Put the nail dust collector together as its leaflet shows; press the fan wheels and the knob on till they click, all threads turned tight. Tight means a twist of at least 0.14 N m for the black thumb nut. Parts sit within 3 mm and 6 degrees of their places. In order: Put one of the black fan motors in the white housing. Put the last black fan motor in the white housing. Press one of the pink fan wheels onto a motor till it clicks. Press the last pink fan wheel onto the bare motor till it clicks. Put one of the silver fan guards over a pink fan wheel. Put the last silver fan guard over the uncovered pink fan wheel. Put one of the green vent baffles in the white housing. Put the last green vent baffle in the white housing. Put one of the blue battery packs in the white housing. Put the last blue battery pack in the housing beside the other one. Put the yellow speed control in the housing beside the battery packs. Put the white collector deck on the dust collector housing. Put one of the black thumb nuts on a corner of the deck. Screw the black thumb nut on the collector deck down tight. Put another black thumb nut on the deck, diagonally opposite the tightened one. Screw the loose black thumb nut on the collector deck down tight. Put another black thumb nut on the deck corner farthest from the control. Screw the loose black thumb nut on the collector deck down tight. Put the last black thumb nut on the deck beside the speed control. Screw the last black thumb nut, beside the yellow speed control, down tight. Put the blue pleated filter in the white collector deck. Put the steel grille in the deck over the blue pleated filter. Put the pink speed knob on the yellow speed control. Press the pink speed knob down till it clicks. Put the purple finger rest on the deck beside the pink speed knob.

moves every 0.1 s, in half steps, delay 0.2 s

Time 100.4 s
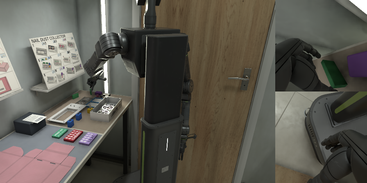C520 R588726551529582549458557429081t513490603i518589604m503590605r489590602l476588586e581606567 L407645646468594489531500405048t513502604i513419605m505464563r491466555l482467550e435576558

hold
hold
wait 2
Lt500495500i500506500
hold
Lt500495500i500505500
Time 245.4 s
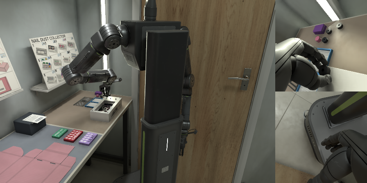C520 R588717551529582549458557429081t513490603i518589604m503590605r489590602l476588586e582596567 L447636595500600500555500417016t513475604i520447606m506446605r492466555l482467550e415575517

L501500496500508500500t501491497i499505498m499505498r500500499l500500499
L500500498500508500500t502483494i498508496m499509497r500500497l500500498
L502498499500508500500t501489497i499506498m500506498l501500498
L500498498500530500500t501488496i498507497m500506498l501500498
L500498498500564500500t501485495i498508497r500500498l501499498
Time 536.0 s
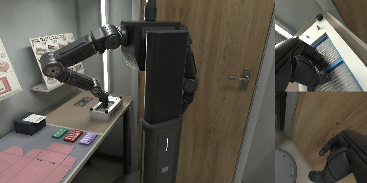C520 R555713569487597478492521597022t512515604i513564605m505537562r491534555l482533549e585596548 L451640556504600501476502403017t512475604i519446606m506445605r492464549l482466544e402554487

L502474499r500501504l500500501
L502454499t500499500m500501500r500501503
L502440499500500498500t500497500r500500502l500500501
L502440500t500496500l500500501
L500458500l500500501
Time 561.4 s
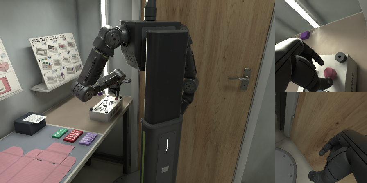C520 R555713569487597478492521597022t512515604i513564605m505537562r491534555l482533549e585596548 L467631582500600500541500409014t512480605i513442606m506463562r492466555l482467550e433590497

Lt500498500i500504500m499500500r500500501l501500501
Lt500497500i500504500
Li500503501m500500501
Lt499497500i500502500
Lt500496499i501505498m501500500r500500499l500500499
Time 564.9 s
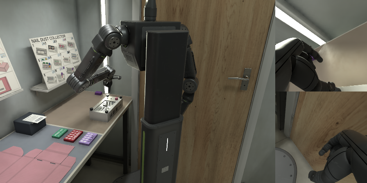C520 R555713569487597478492522597022t512515604i513564605m505537562r491534555l482533549e585596548 L448630608491599504510505401030t513490604i513432606m506463562r492466555l482467550e422582516

L430532600505534512500e491460586
L432532598506532510500
L433530595506530510500
L439526586506528510500
L449520572504524507500
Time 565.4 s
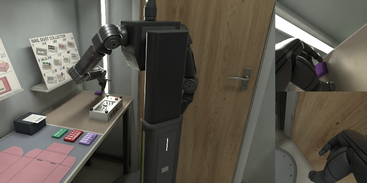C520 R555713569487597477492522597022t512515604i513564605m505537562r491534555l482533549e585596548 L434638630486599509485507401030t513490604i513432606m506463562r492466555l482467550e421575534

L462514554504516507500
L476506531
hold
hold
hold
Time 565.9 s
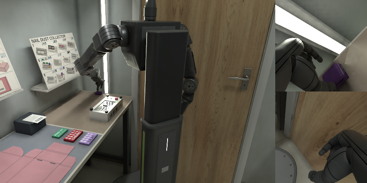C520 R555713569487597477492522597022t512515604i513564605m505537562r491534555l482533549e585596548 L425642642483598514472509404030t513490604i513432606m506463562r492466555l482467550e425569547

hold
L498512500
L496526501
L494536500
L493536502
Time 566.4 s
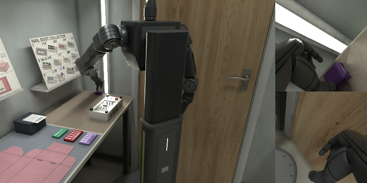C520 R555713569487597478492522597022t512515604i513564605m505537562r491534555l482533549e585596548 L424643642482597514472509404030t513490604i513432606m506463562r492466555l482467550e426570548

L492532500
L494526500
L498516500500502500500
hold
hold
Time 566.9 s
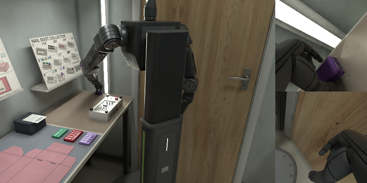C520 R555713569487597478492522597022t512515604i513564605m505537562r491534555l482533549e585596548 L423650643483597514472509404030t513490604i513432606m506463562r492466555l482467550e433571552

hold
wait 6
Lt500495500i500505500
hold
Lt500495500i500505500
Lt500496500i500506500
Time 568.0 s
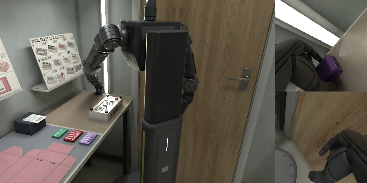C520 R555713569487597478492522597022t512515604i513564605m505537562r491534555l482533549e585596548 L423650643483598514471509405027t513488604i513434606m506463562r492466555l482467550e433571553

Lt500496500i500506500
Lt500496500i500506500
Li500505499
Lt500491498i501510497m500500498r500500498l500500498
Lt501485497i502515496m500500497l501500498
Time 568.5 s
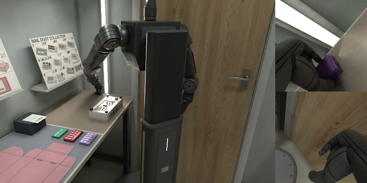C520 R555713569487597478492522597022t512515604i513564605m505537562r491534555l482533549e585596548 L423650643483598514471509405021t513485605i512439606m506463562r492466555l482467550e433571553

Lr500500497
Lt501483496i502515496m500500497l501499498
Lm500500497r500500498
Lt501484497r500500498l500500498
Lm500500497r500500498l500500498
hold
Lm500500498r500500498l500500498
L501494496m500500498r500500498
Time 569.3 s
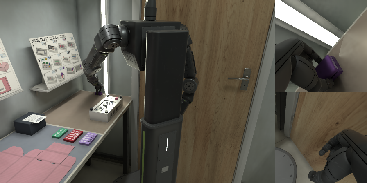C520 R555713569487597478492522597022t512515604i513564605m505537562r491534555l482533549e585596548 L423650643483598514471509405019t513484604i512441605m506463555r492466550l482466545e433571553

L505478495
L511458488
L523438473m500499499r500499499l500499499
L532426454
L544428431e423492413
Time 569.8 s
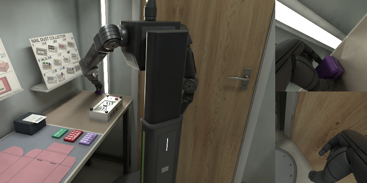C520 R555713569487597477492522597022t512515604i513564605m505537562r491534555l482533549e585596548 L424645642483597514471508405019t513484604i512441605m506463553r492466548l482466544e427570548

L551434412500500500500
L555450396r499499499l500499499
L557462388498500500500
L555470386
L556474384
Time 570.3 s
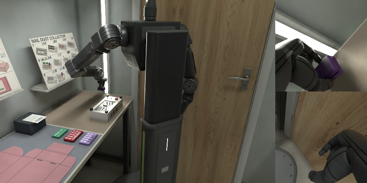C520 R555713569487597478492522597022t512515604i513564605m505537562r491534555l482533549e585596548 L434633624482597514471508405020t513484604i512441605m506462553r491465547l482465543e414570528

L558474385
L557476387498502500500
L555478388
L552484393
L547494404e495496439
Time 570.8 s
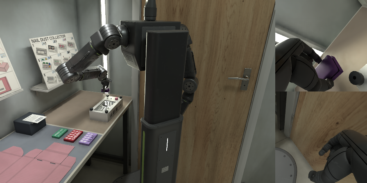C520 R555713569487597478492522597022t512515604i513564605m505537562r491534555l482533549e585596548 L446628601482597514471508405020t513484604i512441605m506462553r491465547l482465542e410572510

L540506421e500498452
L529518443496500499500e504504468
L519524466
L509520482
L504512491
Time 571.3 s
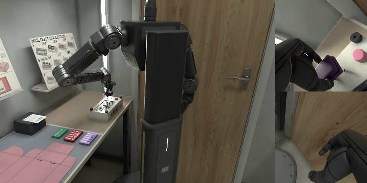C520 R555713569487597478492521597022t512515604i513564605m505537562r491534555l482533549e585596548 L453629586483598513471507405020t513484604i512441605m506462553r491465547l482465542e410572500

hold
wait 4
L502500500
L501500502
hold
hold
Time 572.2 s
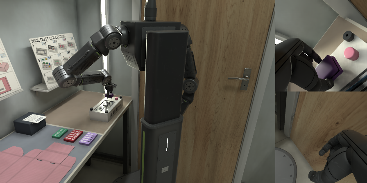C520 R555713569487597478492521597022t512515604i513564605m505537562r491534555l482533549e585596548 L454631585483598512471507405020t513484604i512441605m506462553r491465547l482465542e411573499

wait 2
L500502498501500502500
L502506500503502505500
L502510500
L502512500
L500512498
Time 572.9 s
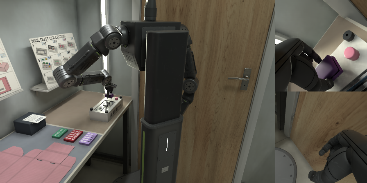C520 R555713569487597478492521597022t512515604i513564605m505537562r491534555l482533549e585596548 L454632586481597513470507405020t513484604i512441605m506462553r491465547l482465542e412573499

L500512498
L500512498
L502510499
L502508500
hold
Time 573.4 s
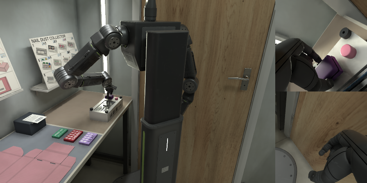C520 R555713569487597478492522597022t512515604i513564605m505537562r491534555l482533549e585596548 L454634586481597513470507405020t513484604i512441605m506462553r491465547l482465542e412574499

hold
hold
Lt501488498i502511498r500499500
Lt500496499i500504499r500499500
Lt500501500i500499500r500501500
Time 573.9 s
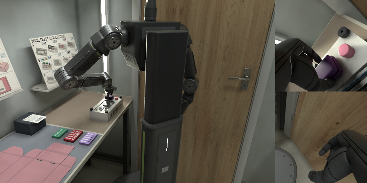C520 R555713569487597478492521597022t512515604i513564605m505537562r491534555l482533549e585596548 L454635586481597513470507405020t513484604i513441605m506462553r491464547l482465542e413575499

Lt500501500i500499500r500501500
Lt500502500i500498500
Lt500502500i500498500
Lt500505500i500494500m500500501r500500501l500500501
Lt500503500i500495500m500501505r500501503l500501503
Lm500502506l501502505
Lm500501506r500501506l500501503
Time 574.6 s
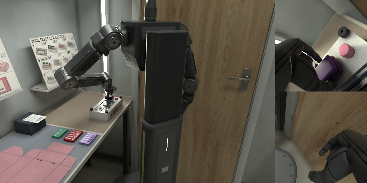C520 R555713569487597478492522597022t512515604i513564605m505537562r491534555l482533549e585596548 L454635586481597513470507405028t512489604i512434605m506463554r492465548l481465543e413575499

L500496498m500500505l501502503
L500476498l501501502
L500450498r500500502l501501502
L500420498
L502400499r500500501l500500501
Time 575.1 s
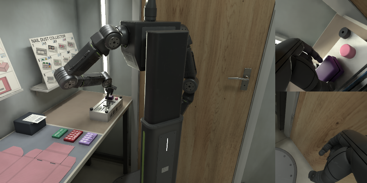C520 R555713569487597478492522597022t512515604i513564605m505537562r491534555l482533549e585596548 L454632586481597513470507405029t512489604i512433605m506463562r492466554l482467548e412573499

L502398500l500500501
L502412499
L500444498
hold
L500490500
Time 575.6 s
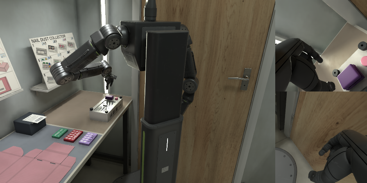C520 R555713569487597478492522597022t512515604i513564605m505537562r491534555l482533549e585596548 L454614586481597514470507405029t512490604i512433605m506463562r492466555l482468550e407568500

hold
hold
hold
L502500499
hold
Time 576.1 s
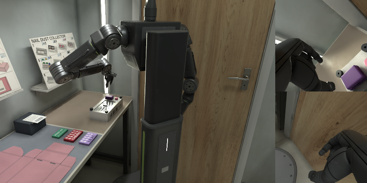C520 R555713569487597478492522597022t512515604i513564605m505537562r491534555l482533549e585596548 L454612586481597513470507405029t512490604i512433605m506463562r492466555l482468550e407567500

hold
hold
hold
hold
hold
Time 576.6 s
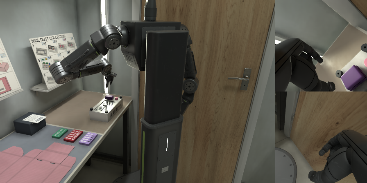C520 R555713569487597478492522597022t512515604i513564605m505537562r491534555l482533549e585596548 L454613586481597513470507405029t512490604i512433605m506463562r492466555l482468550e407567500

done
